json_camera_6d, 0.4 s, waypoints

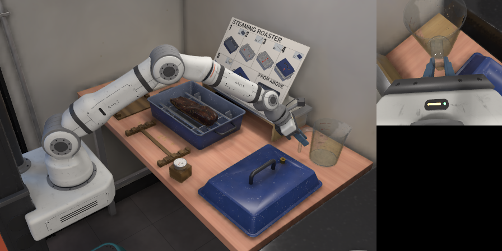R 417 52 1365, 70 61 38, -5 57 -82, 22. Base. Camera 1781, -2 -82 -57
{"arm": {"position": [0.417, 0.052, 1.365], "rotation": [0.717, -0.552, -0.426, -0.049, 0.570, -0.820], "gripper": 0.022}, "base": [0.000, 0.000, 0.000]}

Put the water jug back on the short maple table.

{"arm": {"position": [0.417, 0.053, 1.365], "rotation": [0.720, -0.546, -0.429, -0.056, 0.570, -0.820], "gripper": 0.044}, "base": [0.000, 0.000, 0.000]}
